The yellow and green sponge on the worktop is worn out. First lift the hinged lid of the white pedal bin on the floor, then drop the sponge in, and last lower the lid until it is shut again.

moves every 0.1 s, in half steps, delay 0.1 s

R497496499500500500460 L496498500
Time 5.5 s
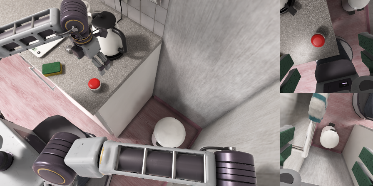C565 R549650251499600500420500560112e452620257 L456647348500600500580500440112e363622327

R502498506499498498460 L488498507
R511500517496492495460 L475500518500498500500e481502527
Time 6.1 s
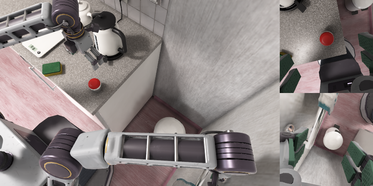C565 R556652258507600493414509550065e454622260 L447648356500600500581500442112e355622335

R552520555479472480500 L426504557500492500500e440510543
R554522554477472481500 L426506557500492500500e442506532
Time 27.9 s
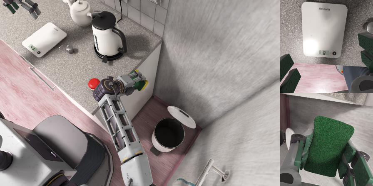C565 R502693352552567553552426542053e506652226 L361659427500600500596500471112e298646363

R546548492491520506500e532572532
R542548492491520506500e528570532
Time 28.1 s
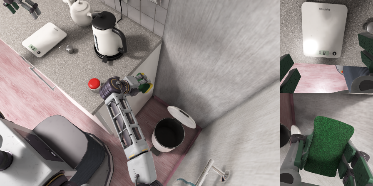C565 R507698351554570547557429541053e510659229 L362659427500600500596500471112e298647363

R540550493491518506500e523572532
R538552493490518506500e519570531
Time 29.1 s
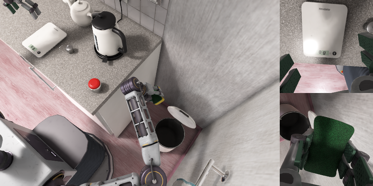C565 R526731349557581515576442529053e517697242 L362659427500600500596500471112e297646363

R531582490498518501500e486590514
R531586490500516500500e482592509
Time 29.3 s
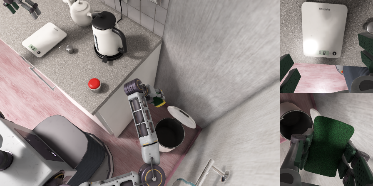C565 R530739348557582510578443524053e516706244 L362659427500600500596500471112e298647363

R528588489502516499500e478594504
R530588488504514499500e474592500
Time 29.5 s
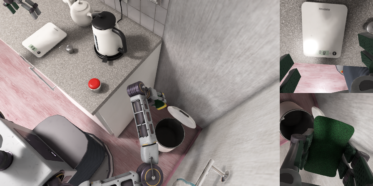C565 R533749347557582507580443520053e514716245 L362659427500600500596500471112e297647363

R527590487507514497500e468594495
R526592485509514496500e463592489
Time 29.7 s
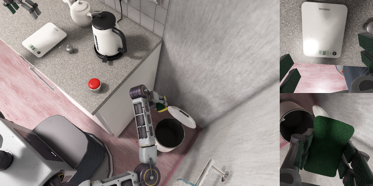C565 R536758346557582505580443515053e512725244 L362659427500600500596500471112e298647363

R526592483512512497500e459592484
R528590483512512497500e454590482
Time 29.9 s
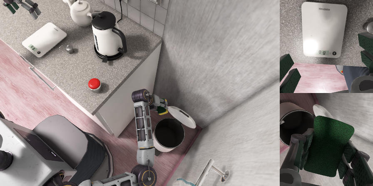C565 R539768344558581504581441509053e508735243 L362659427500600500596500471112e297646363

R526594479514512497500e448588477
R525594477516510496500e442584473
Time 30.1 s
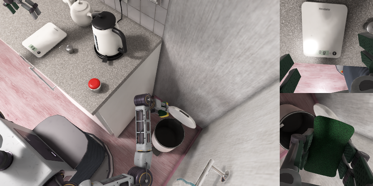C565 R542778342559581505581441503053e504744241 L362659427500600500596500471112e297647363

R526596475518510497500e438582468
R528598472521510498500e432580469
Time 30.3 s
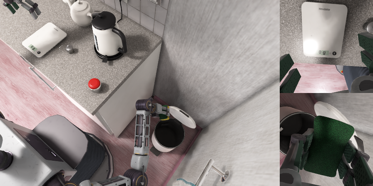C565 R545789340560580507580440496053e498753238 L362659427500600500596500471112e297646363

R528600467521510498500e427574468
R530600462521508498500e427564468
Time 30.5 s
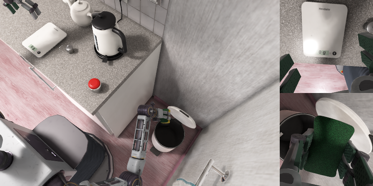C565 R548800336560579510580441489053e491761234 L362659427500600500596499471112e298647363

R531598458521508498500e431554473
R532596455520510501500e437544477
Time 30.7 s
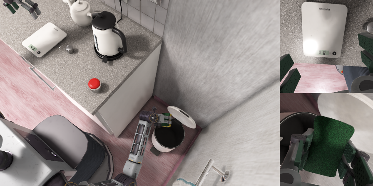C565 R551811332561578513579442482053e484768231 L362659427500600500596499471112e298647363

R531594453517510504500e445536487
R533592453515510505500e442532501
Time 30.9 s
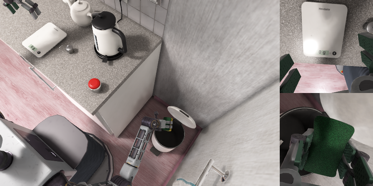C565 R554821327560578516579444475053e477773228 L362659427500600500596500471112e298647363

R531588458511510506500e440528522
R527582466507510508500e443522542
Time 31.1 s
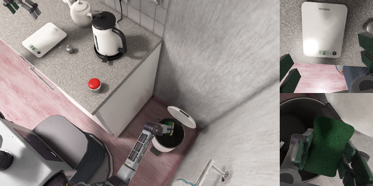C565 R558831321559579517579447470053e471776227 L362659427500600500596500471112e298647363

R521568477505508507500e456512552
R511550489502506506500e470504549
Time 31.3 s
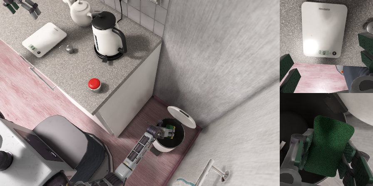C565 R560841317557581516580450466053e465779230 L362659427500600500596500471112e298647363

R505524502501504504500e485500538
hold
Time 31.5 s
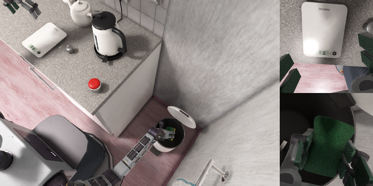C565 R561846316556582515580452465053e462780235 L362659427500600500596500471112e298646363

R501496504
R501494502
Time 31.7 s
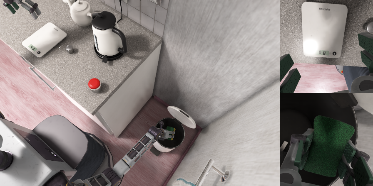C565 R561846317555582515580452464053e461780237 L362659427500600500596500471112e298647363

hold
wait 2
R501496504
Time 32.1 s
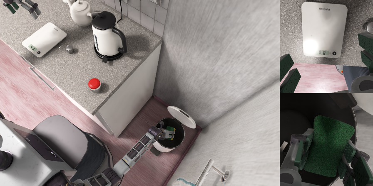C565 R561846317556582515580452464053e461780237 L362659427500600500596500471112e298647363

hold
R499496503
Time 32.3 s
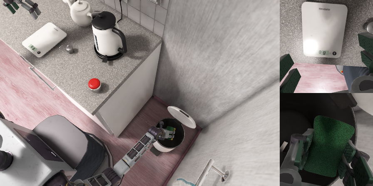C565 R561846317556582515580452464053e461780237 L362659427500600500596500471112e298647363

hold
hold
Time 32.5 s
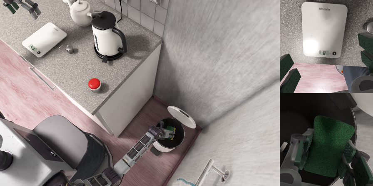C565 R561846318556582515580452464053e461780238 L362659427500600500596500471112e298647363

R499496498500500500532
hold
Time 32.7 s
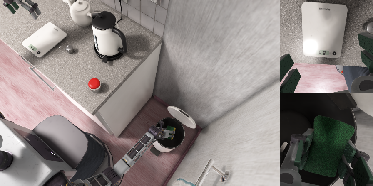C565 R561846318556582515580452464053e461780238 L362659427500600500596500471112e298647363

hold
hold
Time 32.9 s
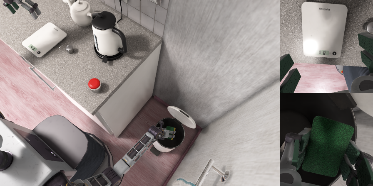C565 R561846318556582515580452464070e461780238 L362659427500600500596500471112e298647363

hold
hold
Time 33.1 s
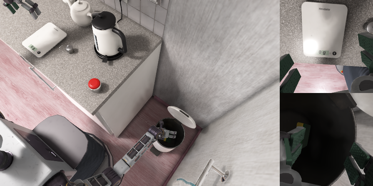C565 R561846318556582515580452464085e461780238 L362659427500600500596500471112e298647363

hold
hold
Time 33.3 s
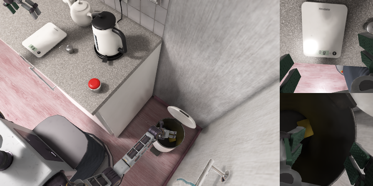C565 R561846318556582515580452464085e461780238 L362659427500600500596500471112e298647363

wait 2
R501498497
hold
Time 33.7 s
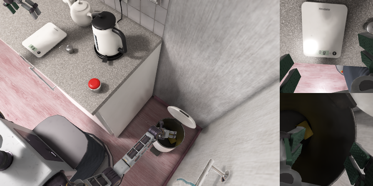C565 R561846318556582515580452464085e461780238 L362659427500600500596500471112e298647363

R499498498
hold
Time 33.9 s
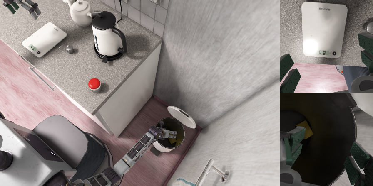C565 R561846317556582515580452464085e461780237 L362659427500600500596500471112e298647363

hold
R500484500499494498465e491502504
R500466500498486494500e483504500
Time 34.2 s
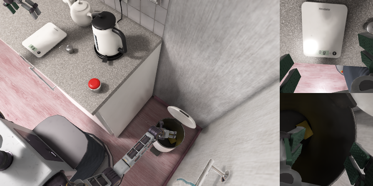C565 R561846317556582515580452464085e461780237 L362659427500600500596500471112e298647363

R499446498495478493500
R501430497494474490500
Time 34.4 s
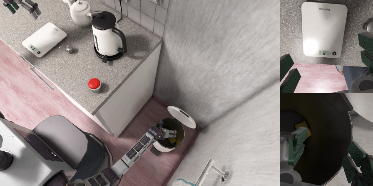C565 R561842318556581518581450470069e459780237 L362659427500600500596500471112e298647363

R504418500493468488500
R501414504491466488500
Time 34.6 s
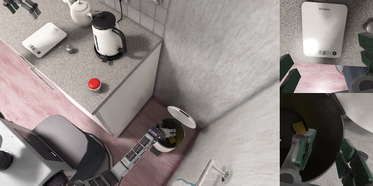C565 R561834317558579521582446479050e459781234 L361659427500600500596500471112e298646363

R504410505491464488500e530494460
R504410505491464488500e536490460
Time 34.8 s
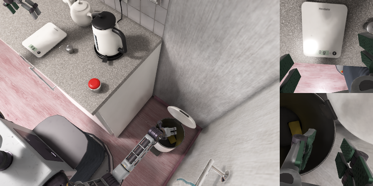C565 R562825318558577526581442492050e460781230 L362659427500600500596500471112e298647364

R507410506491464488500e542486464
R509410507491464488500e544482470
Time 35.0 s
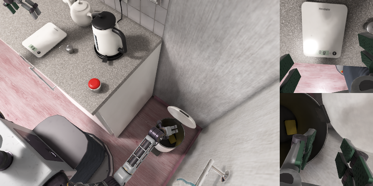C565 R562816319558576531579438504050e463780225 L362659427500600500596500471112e298647363

R510412509491464488500e546478475
R513412512490464487500e550474480
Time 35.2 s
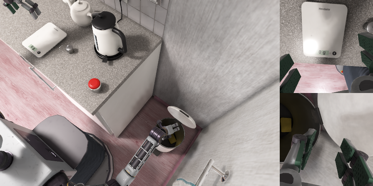C565 R563807320556574536575435516050e468778222 L362659427500600500596500471112e298647363

R517412515490464487500e553470488
R521414520491464488500e556466495
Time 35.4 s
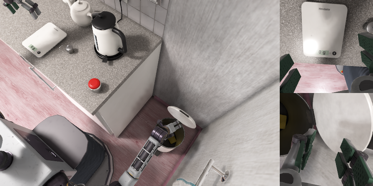C565 R565798321555573540568433528050e472776219 L362659427500600500596500471112e298647363

R526422528491464488500e559462507
R534434536493466488500e557460518
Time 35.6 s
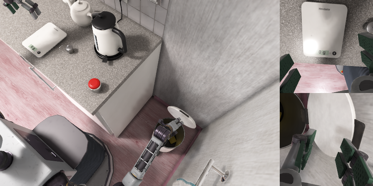C565 R567789324553572545561431538050e478773218 L362659427500600500596500471112e298647364

R541462544494472491500e548464535
R544492547496482495500e535470546
